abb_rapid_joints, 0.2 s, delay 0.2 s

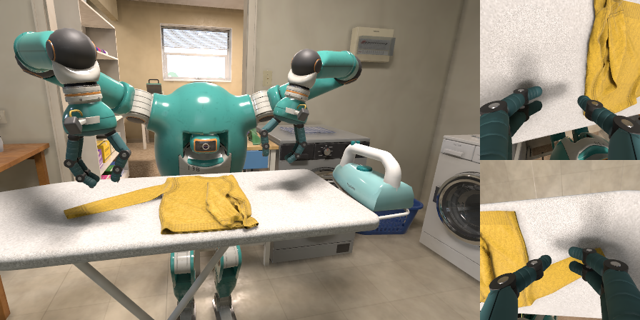R joints 143 73 -106 86 -59 85 -52, 559 -245 979, -2 10 -99, -2 -99 -10, 24, tips 0 -21 145, 12 20 146, -12 20 146. L joints 144 80 -99 111 -56 76 -38, 461 162 986, -1 -24 -97, -7 -97 24, 50, tips 0 34 145, 12 -33 147, -12 -33 147. Torso joints 367. Camera 1115 -94 1165, -94 22 -28, 22 98 2
T_ROB_R: MoveAbsJ [142.6,73.2,-106.2,85.8,-58.9,84.7,-52.3], vmax, fine, tool0;
T_ROB_R: g_MoveTo 24.0;
T_ROB_R: Set_thumb [0.0,-20.8,145.2];
T_ROB_R: Set_index [11.5,20.2,146.4];
T_ROB_R: Set_middle [-11.5,20.3,146.5];
T_ROB_L: MoveAbsJ [144.4,80.4,-99.4,111.2,-55.9,75.6,-38.4], vmax, fine, tool0;
T_ROB_L: g_MoveTo 50.3;
T_ROB_L: Set_thumb [0.0,34.0,145.4];
T_ROB_L: Set_index [11.5,-33.3,146.6];
T_ROB_L: Set_middle [-11.5,-33.4,146.5];
Set_torso [367.2];

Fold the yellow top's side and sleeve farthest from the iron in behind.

T_ROB_R: MoveAbsJ [139.7,81.4,-104.2,89.9,-62.4,85.3,-72.0], vmax, fine, tool0;
T_ROB_R: Set_thumb [0.0,-20.7,145.3];
T_ROB_R: Set_index [11.5,20.3,146.3];
T_ROB_R: Set_middle [-11.5,20.5,146.3];
T_ROB_L: g_MoveTo 50.6;
T_ROB_L: Set_thumb [0.0,34.4,145.3];
T_ROB_L: Set_index [11.5,-32.8,146.9];
T_ROB_L: Set_middle [-11.5,-32.9,146.7];
